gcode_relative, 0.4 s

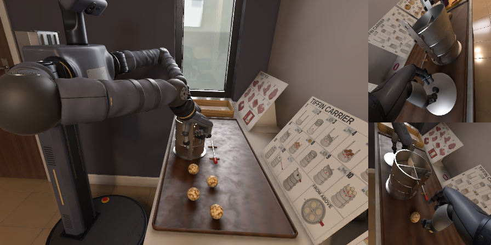R 513 -112 126, 0 1 -100, 60 80 1, 28, tips 15 17 124, 15 76 125, 6 44 74, -10 40 66, -21 39 59. L 451 192 51, 0 0 -100, -75 67 0, 30, tips 15 -25 124, 24 -69 125, 6 -69 126, -10 -40 66, -21 -39 59. Base. Camera 574 -708 454, -15 91 -39, 98 18 3

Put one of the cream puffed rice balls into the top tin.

T1 G91 G1 X0.7 Y-3.9 Z-59.1 A0.0 B0.0 C0.0 S27.5
T2 G91 G1 X0.0 Y0.0 Z0.0 A0.0 B0.0 C0.0 S29.8
